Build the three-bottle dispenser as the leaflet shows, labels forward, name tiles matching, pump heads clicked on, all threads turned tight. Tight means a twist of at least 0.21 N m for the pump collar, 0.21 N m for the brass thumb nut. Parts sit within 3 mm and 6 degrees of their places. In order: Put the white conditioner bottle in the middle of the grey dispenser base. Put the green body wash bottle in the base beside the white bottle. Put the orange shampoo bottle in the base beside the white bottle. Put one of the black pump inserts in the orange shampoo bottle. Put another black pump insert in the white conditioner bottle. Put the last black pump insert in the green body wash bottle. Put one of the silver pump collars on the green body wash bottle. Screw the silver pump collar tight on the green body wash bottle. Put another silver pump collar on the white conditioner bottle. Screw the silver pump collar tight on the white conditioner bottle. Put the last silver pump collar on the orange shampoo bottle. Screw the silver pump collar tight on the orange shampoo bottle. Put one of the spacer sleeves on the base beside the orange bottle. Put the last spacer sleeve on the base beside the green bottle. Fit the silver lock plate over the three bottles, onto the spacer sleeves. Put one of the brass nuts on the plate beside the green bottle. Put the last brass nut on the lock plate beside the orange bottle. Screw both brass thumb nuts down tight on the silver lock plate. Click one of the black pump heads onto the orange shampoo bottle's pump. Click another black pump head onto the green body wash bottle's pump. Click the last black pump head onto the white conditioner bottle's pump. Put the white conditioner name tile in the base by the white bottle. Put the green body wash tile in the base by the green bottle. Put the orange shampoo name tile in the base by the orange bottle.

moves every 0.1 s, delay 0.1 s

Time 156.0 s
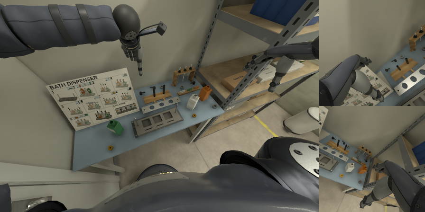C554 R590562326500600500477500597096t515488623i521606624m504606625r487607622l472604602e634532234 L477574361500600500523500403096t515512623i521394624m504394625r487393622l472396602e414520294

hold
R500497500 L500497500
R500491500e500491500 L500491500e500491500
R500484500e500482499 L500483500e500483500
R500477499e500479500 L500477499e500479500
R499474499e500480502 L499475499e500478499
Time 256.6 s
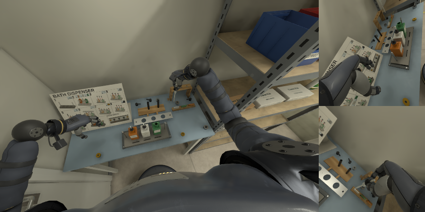C554 R524610359501600501454499589002t515534624i516557626m507545563r490543556l478542551e587608299 L414630304500600500448500415062t515492625i524415625m506415625r490460566l479461560e390609211

R467498456499473500500
R467499456499473500500
R468499457499474501500
R469500458499474501500
R471503462499476500500
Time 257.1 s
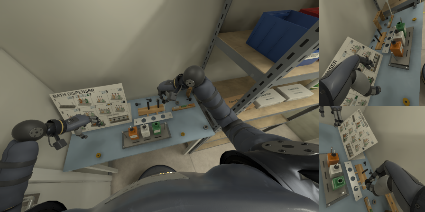C554 R506609335500600501417500556001t516535624i516558626m507545563r490543556l478542551e584610298 L414630304500600500448500415062t515492625i524415625m506415625r490460566l479461560e390609211

R475507468499480500500
R483514478499485501500
R492518488499490501500
R497512495499495500500t500512496i502487495
hold
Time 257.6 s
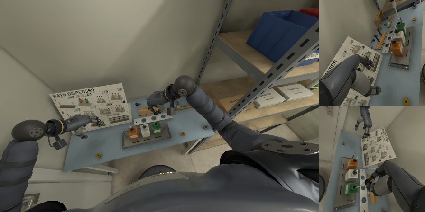C554 R497615322500600500404500529001t516535624i516558626m507545563r490543556l478542551e581613297 L414630304500600500448500415062t515492625i524415625m506415625r490460566l479461560e390609211

R500500500
R500500500500500501500
hold
hold
R501500500501500501500
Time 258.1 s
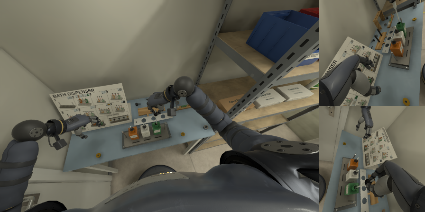C554 R497615322500600500404500528001t516534624i516558625m507545563r490543556l478542551e581613296 L414630304500600500448500415062t515492625i524415625m506415625r490460566l479461560e390609211

R501502500502500502500
R500510500
R500519500
R500526500
R500530500
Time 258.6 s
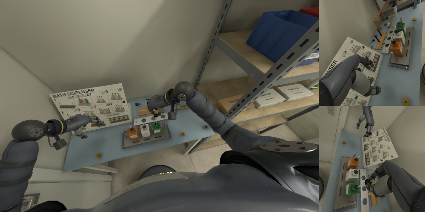C554 R497621322498600502404498528001t516534624i516558625m507545563r490543556l478542551e583615292 L414630304500600500448500415062t515492625i524415625m506415625r490460566l479461560e390609211

R500531500
R501530500
R501525500
R500518500
R500510500
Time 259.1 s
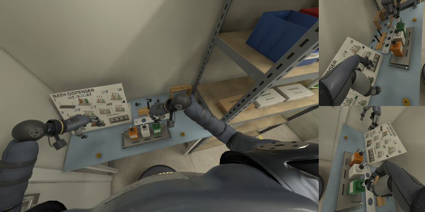C554 R497636322498600501404498528001t516534624i516558625m507545563r490543556l478542551e587618284 L414630304500600500448500415062t515492625i524415625m506415625r490460566l479461560e390609211

hold
hold
hold
R500500499501500501500
R499501499502500501500
R500504499
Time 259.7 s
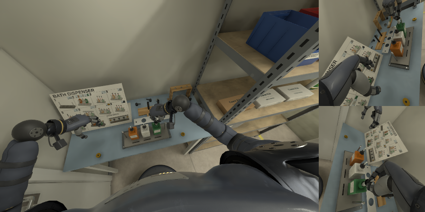C554 R497638322497600503404497528001t516534624i516558625m507545563r490543556l478542551e588618282 L414630304500600500448500415062t515492625i524415625m506415625r490460566l479461560e390609211

R500506499
R500508500
R500508500
R500508500
R500508500
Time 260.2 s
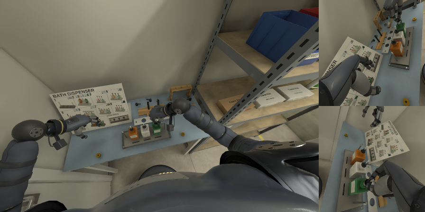C554 R497642322497600503404496528001t516534624i516558625m507545563r490543556l478542551e588619281 L414630304500600500448500415062t515492625i524415625m506415625r490460566l479461560e390609211

R500507500
R500506500
R500504500
hold
hold
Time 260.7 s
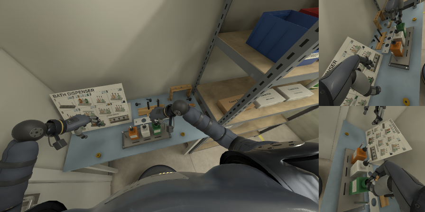C554 R497645322497600503404496528001t516534624i516558625m507545563r490543556l478542551e589619279 L414630304500600500448500415062t515492625i524415625m506415625r490460566l479461560e390609211

hold
Rt500507498i501493498
Rt500501500i500499500
Rt500498500i500502500
Rt500497500i500503500
Rt500496500i499504500
Rt500494500i499507500m500500502r500499502l500499501
Rt500496500m500500504r500496503l500500503
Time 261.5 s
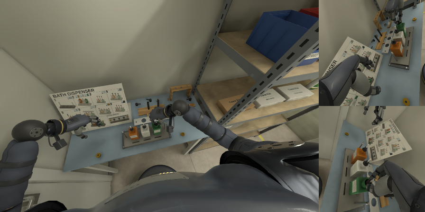C554 R497645322497600503404496528006t515531624i516561626m507545563r490543556l478542551e589619279 L414630304500600500448500415062t515492625i524415625m506415625r490460566l479461560e390609211

Rm500499504r500499505l501498505
Ri500501500m500499507r500499503l500499503
Rr500501505l501498504
R501494500m500501504r500499505
R501482500m500500502l501499503
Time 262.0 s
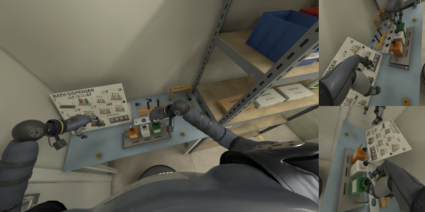C554 R497645322497600503404496528013t515527624i515567626m507543570r490541561l478540556e589619279 L414630304500600500448500415062t515492625i524415625m506415625r490460566l479461560e390609211

R500475500m499500502r500500502
R500473500r500500501l500500502
R500480500m500500502r500500501e495499508
R500491499
Rm500500501
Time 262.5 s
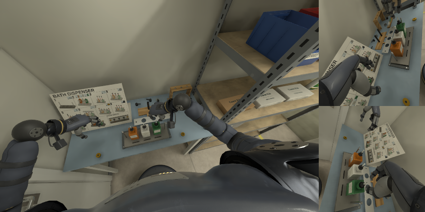C554 R497634322497600503404496528013t515527624i515567626m506543573r490540566l479539560e587618284 L414630304500600500448500415062t515492625i524415625m506415625r490460566l479461560e390609211

hold
R500500500
Rt500499500i500502500m500500501
Rt499491502i500512502m499501512
Rt499477502i502524502m499513534
Rt500467499i506532499m498544547
